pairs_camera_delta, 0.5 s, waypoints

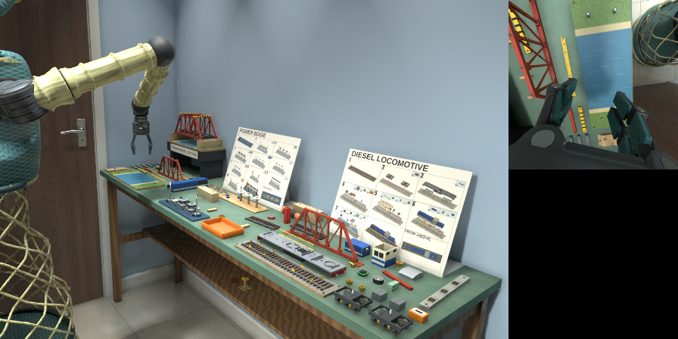R -569 -96 2063, -3 98 22, -97 2 -23, 64. Base. Camera 529, 3 -97 -22

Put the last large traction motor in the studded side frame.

position x=-48 y=-30 z=+124 rotation rx=+0.7 ry=+0.5 rz=+0.1 | base forward=+0 left=+0 turn_left=+0.0
